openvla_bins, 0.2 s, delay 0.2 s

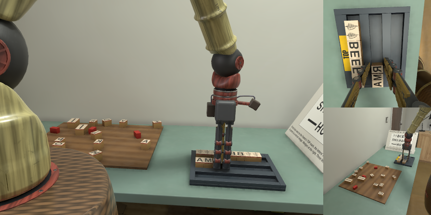R 171 147 826, -1 97 24, -12 24 -96, 43. Base. Camera 386, 0 -97 -25

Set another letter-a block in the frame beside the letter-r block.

128 124 126 128 128 128 85 128 128 128
